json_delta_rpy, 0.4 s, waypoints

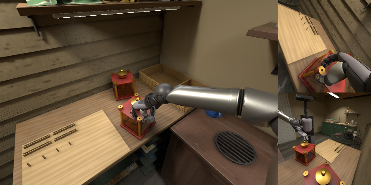R 511 -14 157, -1 -1 -100, 60 80 -1, 31, tips 12 18 104, 20 61 105, 6 61 105, -9 34 55. Base. Camera 137 -4 594, 79 -2 -61, -2 -100 0

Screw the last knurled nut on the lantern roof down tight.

{"arm": {"position": {"x": 1.1, "y": -1.4, "z": 0.4}, "rotation": {"roll": 0.4, "pitch": -0.1, "yaw": 55.6}, "grip": 0.39, "thumb": {"thumb_x": 0.2, "thumb_y": 0.0, "thumb_z": 0.0}, "index": {"index_x": 0.0, "index_y": 0.1, "index_z": 0.0}, "middle": {"middle_x": -1.0, "middle_y": 0.0, "middle_z": 0.0}, "ring": {"ring_x": 0.0, "ring_y": 0.1, "ring_z": -0.4}}, "base": {"forward": 0.0, "left": 0.1, "turn_left": 0.0}}
